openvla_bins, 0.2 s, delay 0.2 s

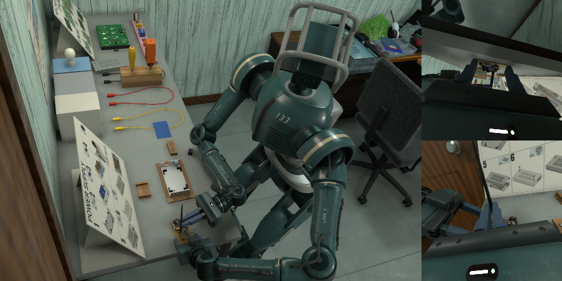R -89 269 1233, -87 39 -31, -50 -65 57, 6. L -80 329 1242, -34 -12 93, -93 16 -32, 61. Base. Camera 1129, 12 -70 -70

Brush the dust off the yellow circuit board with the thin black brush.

126 123 132 128 128 128 0 128 128 128 128 128 128 117 128 128 128
